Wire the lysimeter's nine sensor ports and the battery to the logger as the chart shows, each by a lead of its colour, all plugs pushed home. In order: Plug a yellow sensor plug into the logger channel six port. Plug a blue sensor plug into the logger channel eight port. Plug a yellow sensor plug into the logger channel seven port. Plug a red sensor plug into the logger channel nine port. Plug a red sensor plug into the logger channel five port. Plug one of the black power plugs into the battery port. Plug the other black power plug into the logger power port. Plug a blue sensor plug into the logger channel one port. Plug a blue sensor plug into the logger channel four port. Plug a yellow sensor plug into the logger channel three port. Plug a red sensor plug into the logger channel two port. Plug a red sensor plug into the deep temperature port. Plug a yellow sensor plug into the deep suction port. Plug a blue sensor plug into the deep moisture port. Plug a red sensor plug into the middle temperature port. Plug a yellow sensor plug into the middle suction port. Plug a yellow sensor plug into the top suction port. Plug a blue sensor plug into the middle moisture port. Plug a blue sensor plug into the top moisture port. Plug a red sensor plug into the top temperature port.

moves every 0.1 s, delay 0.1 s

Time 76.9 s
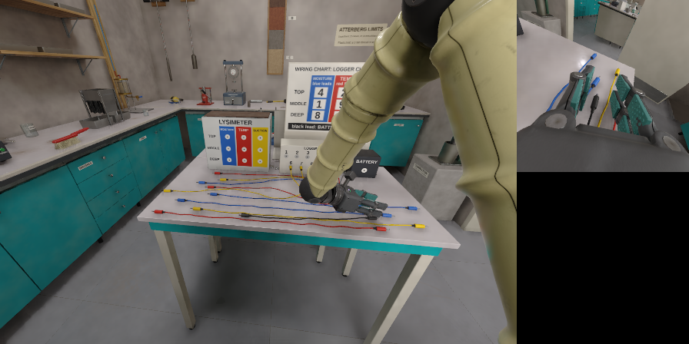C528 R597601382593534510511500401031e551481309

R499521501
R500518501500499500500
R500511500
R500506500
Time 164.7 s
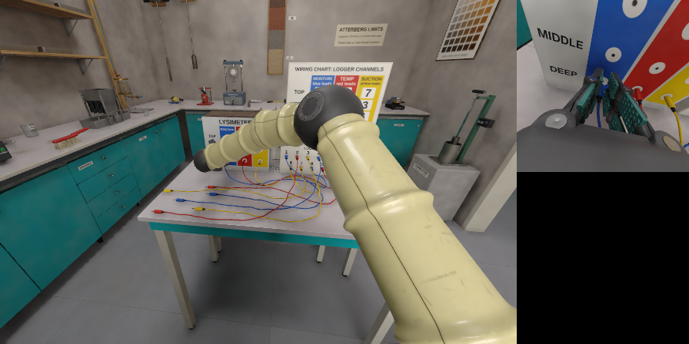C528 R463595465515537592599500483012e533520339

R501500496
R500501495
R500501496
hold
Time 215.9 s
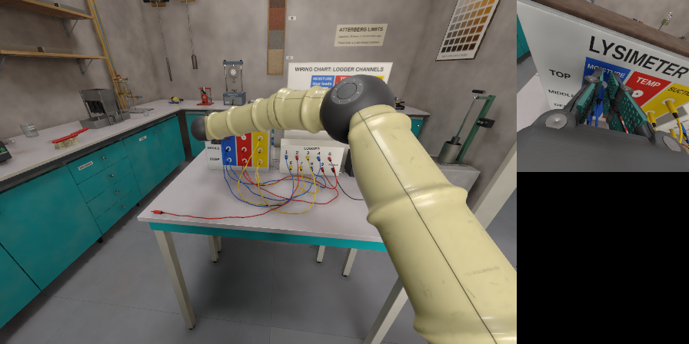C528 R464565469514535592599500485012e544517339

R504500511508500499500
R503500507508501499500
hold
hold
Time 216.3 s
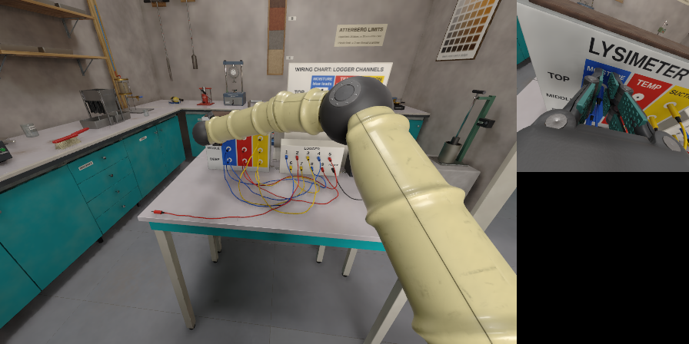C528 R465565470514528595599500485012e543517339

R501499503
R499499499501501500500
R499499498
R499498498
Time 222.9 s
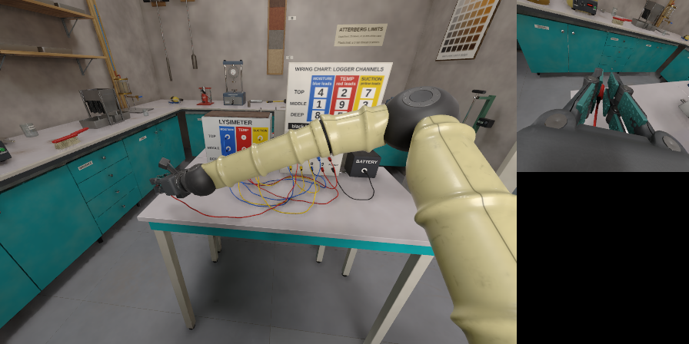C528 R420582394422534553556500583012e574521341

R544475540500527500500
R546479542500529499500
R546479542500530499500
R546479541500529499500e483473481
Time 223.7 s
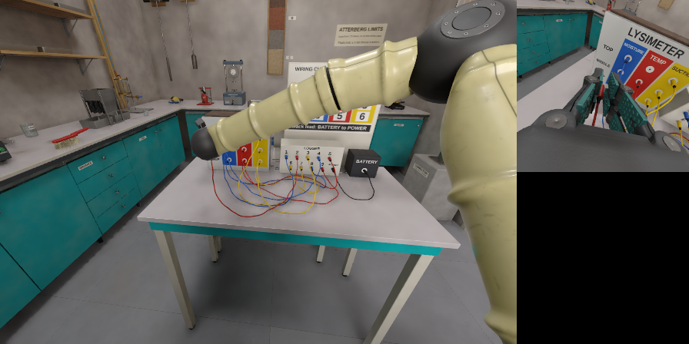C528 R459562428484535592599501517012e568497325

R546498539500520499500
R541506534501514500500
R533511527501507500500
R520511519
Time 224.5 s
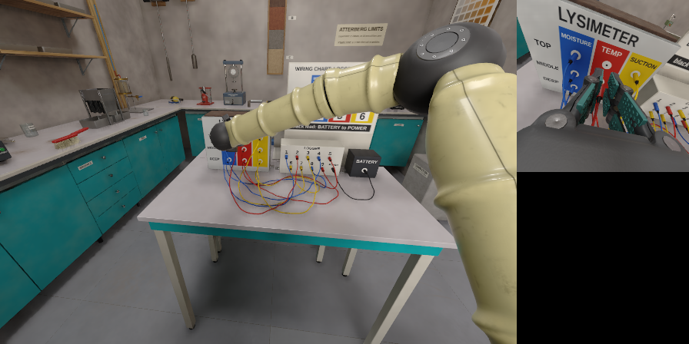C528 R481565448508535593600500491012e567501328

hold
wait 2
R500499500
R500499502
R502499511
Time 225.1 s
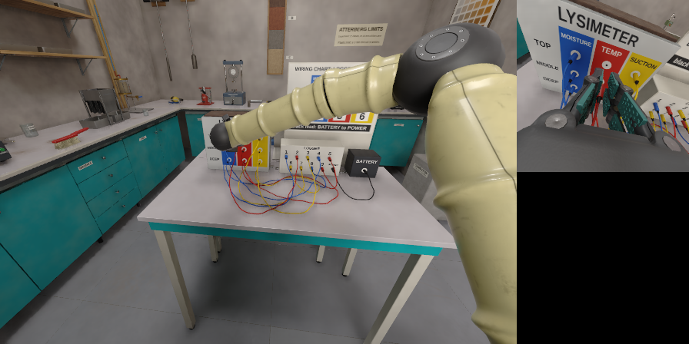C528 R481565448508535593600500491012e567502329

R503499520
R504499525
R503500524
R502499519
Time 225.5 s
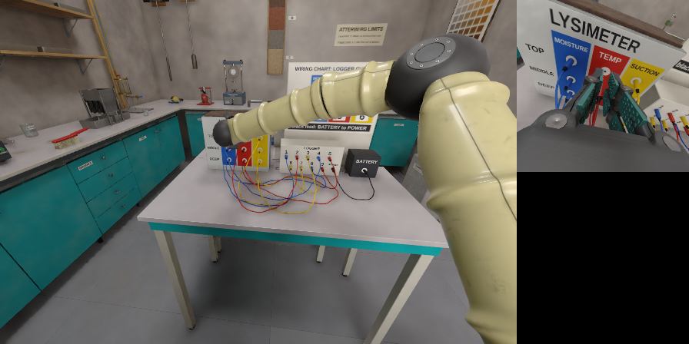C528 R482565456508535593600500491012e566505331

R501500513
R501500509
R501499506
R500499505
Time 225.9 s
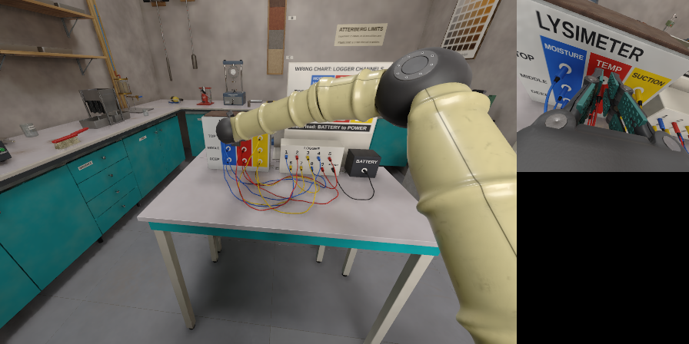C528 R483565462508535593600500491012e564508334

R500500504
R500500504
hold
hold
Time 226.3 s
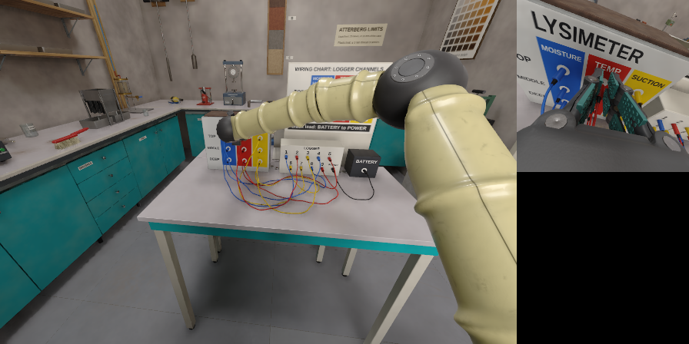C528 R483565464509536593600500491012e564509334

hold
R500500506501500500500e495500501
R501500510
R502500512502500500500
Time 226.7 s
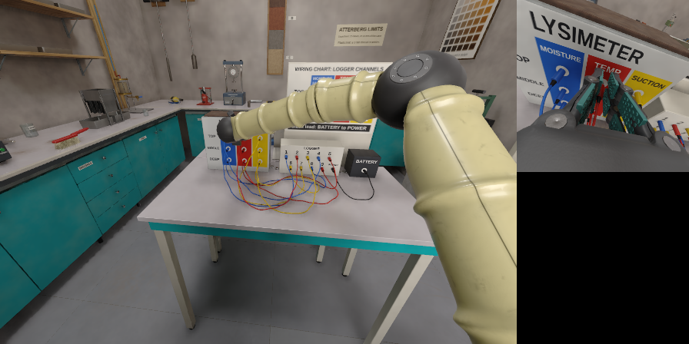C528 R483565465509535593600500490012e563509334

R503500513503500500500
R503501512
R502500508
R500499504
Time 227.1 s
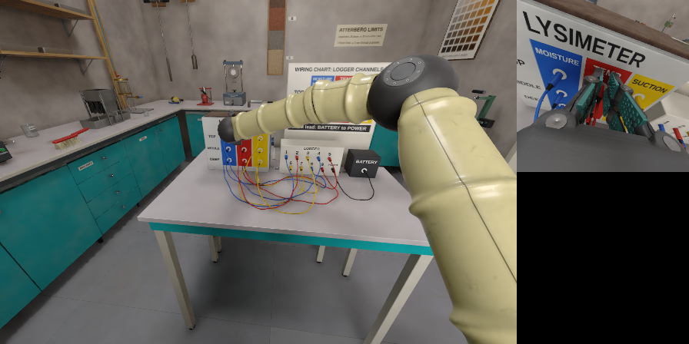C528 R484565467509535593600500490012e562510335

R498499499501499500500
R498499498
hold
hold
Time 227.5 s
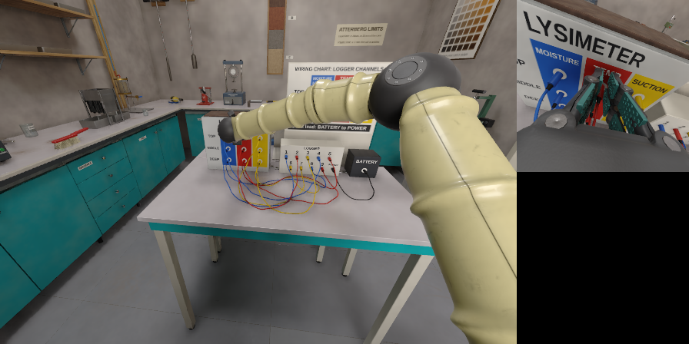C528 R484565466509534594600500491012e562509334

R498498499500499500511
hold
hold
R500500499
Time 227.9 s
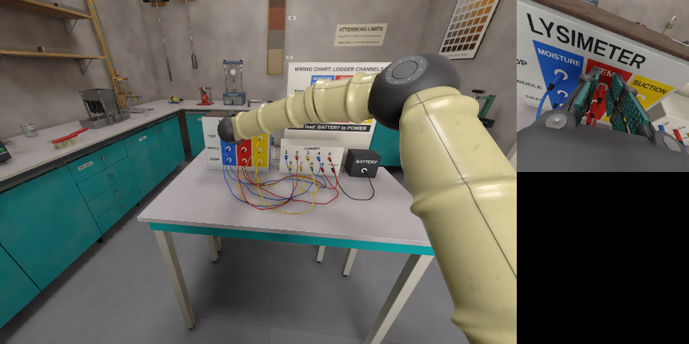C528 R483565466508534594600500491023e563509335

R500494493
R498481482
R496467470
R496459461
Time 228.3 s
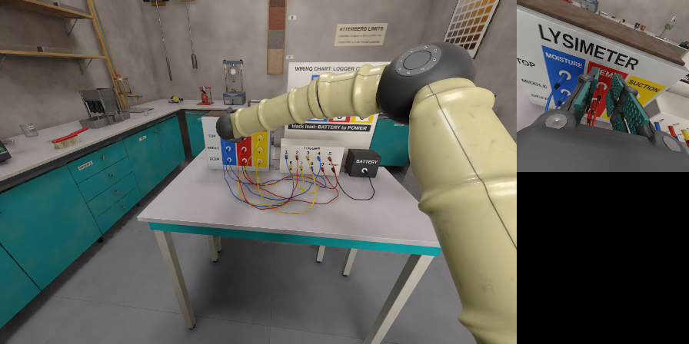C528 R483559461508534594600500492023e564506332

R496455459499501500524
R495449462
R495447465500500500540
R495448466500500500525
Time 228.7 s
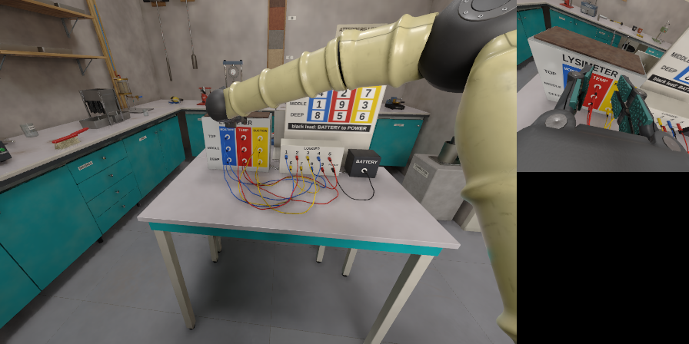C528 R481539444508534594600500492055e568493321

R497455471499501500516
R497464477
R497477486500500500500
R499490494
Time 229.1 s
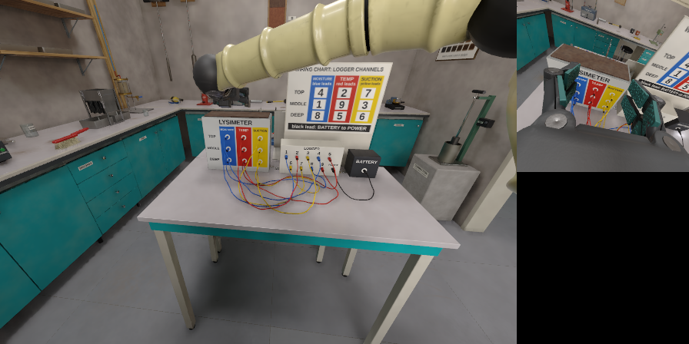C528 R479521432508534594600500491081e571483310

hold
R500500501
hold
hold
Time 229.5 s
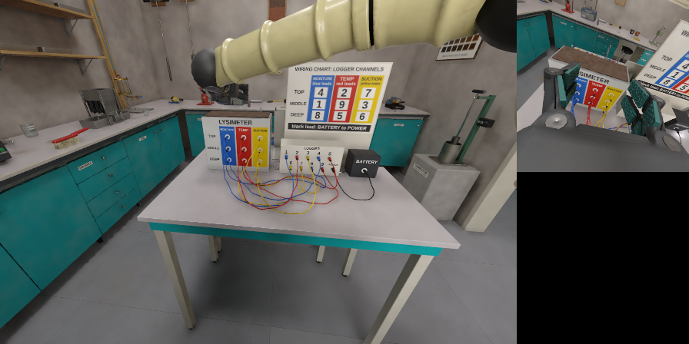C528 R479520431508534594600500491081e571482309

hold
hold
hold
hold
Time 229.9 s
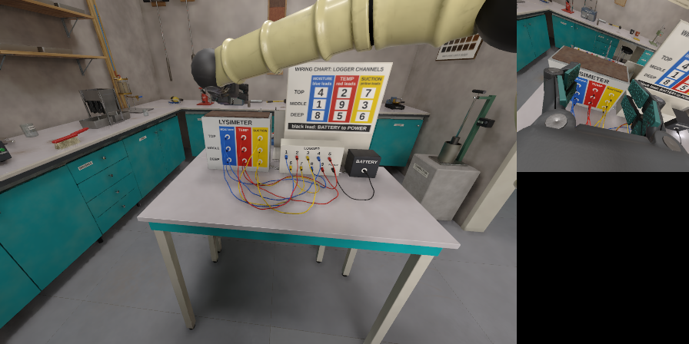C528 R479520432508534594600500491081e571482309

hold
hold
hold
hold
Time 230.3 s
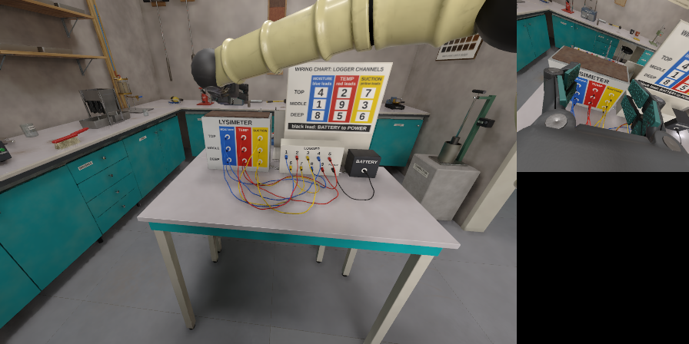C528 R479520432508534594600500491081e571482309

done
